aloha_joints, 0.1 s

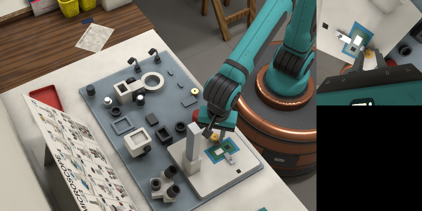R joints -20 6 106 0 67 155, 656 221 54, 0 0 -100, 71 -71 0, 33. Camera 1164 743 1183, -30 -51 -80, -85 53 -2
[-0.356, 0.104, 1.855, 0.000, 1.178, 2.714, 0.30]

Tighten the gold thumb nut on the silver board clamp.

[-0.357, 0.104, 1.855, -0.001, 1.180, 2.470, 0.30]
